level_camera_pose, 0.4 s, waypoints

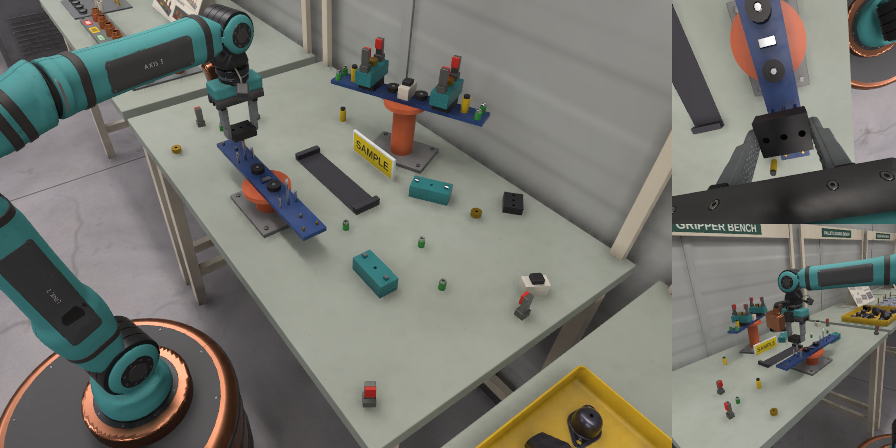R -216 617 1001, 0 100 0, -82 0 -57, 56. Base. Camera 787, 0 67 74, 100 0 0
R446654500500600500418500443056 B500500500

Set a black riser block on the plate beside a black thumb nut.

R446662500500600500418500443046
